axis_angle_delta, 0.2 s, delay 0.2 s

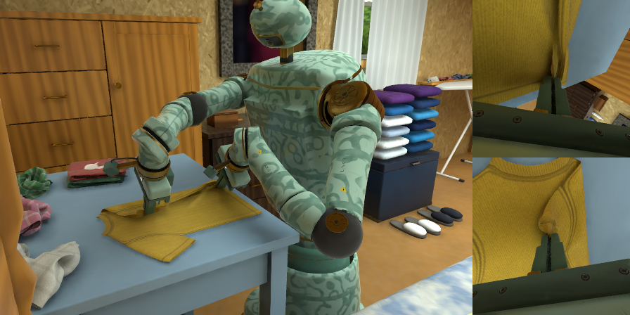R 561 47 849, 0 -46 -89, 1 -89 46, 3. L 338 -15 843, 0 -70 -71, 0 -71 70, 3. Base. Camera 754 806 1204, -47 -83 -30, -87 50 -1

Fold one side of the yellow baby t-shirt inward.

right position: 0.0 0.1 0.0; rotation: 0.98 0.19 0.05 0.6; gripper: 0.1
left position: -0.1 0.4 0.1; rotation: -0.27 0.95 -0.13 0.1; gripper: 0.5
base: 0.0 0.0 0.0
